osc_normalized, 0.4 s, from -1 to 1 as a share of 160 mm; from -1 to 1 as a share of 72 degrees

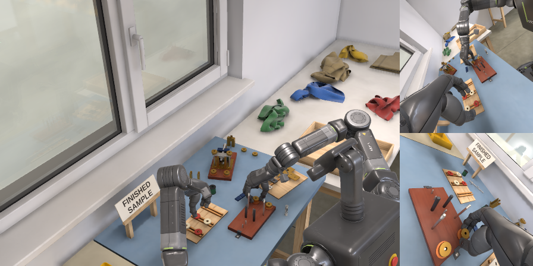R 473 -49 34, 0 0 -100, 71 71 0, 17, tips 14 31 124, 24 63 125, 6 63 125, -9 40 63, -21 39 56. L 451 255 191, 0 0 -100, -25 97 0, 39, tips 15 -20 125, 24 -74 125, 7 -74 126, -10 -40 66, -22 -39 59. Base. Camera -361 931 1167, 64 -54 -54, -67 -75 -4

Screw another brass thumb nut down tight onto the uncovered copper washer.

[0.003, 0.004, 0.004, -0.004, 0.001, -0.569, 0.95, -0.002, -0.031, 0.011, 0.005, 0.010, 0.005, -0.002, 0.011, 0.008, -0.006, 0.000, -0.017, -0.003, 0.004, -0.020, 0.000, 0.002, 0.000, 0.000, 0.000, 0.000, 0.18, 0.000, 0.000, 0.000, 0.000, 0.000, 0.000, 0.000, 0.000, 0.000, 0.000, 0.000, 0.000, 0.000, 0.000, 0.000, 0.000, 0.000, 0.000]
